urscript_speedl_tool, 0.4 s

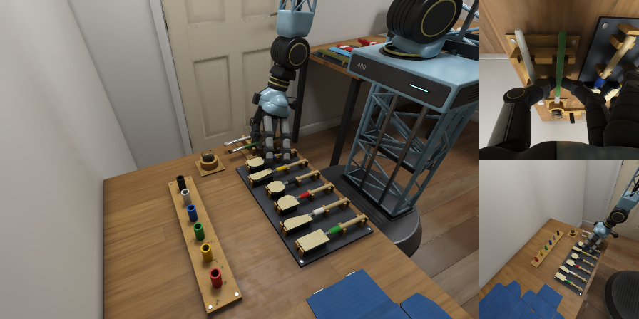R 41 455 639, -32 93 -21, 40 -7 -91, 4, tips 0 -16 175, 30 117 163, 0 11 177, -30 117 163. Camera 495, -3 64 77, 100 4 0

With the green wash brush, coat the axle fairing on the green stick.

speedl(in_tool([-0.037, 0.004, -0.058, -0.01, 0.13, 0.01]), a=5)
rq_move(255)
set_thumb([0.000, 0.000, 0.000])
set_index([0.000, -0.025, 0.016])
set_middle([0.000, 0.000, 0.000])
set_ring([0.000, -0.025, 0.016])
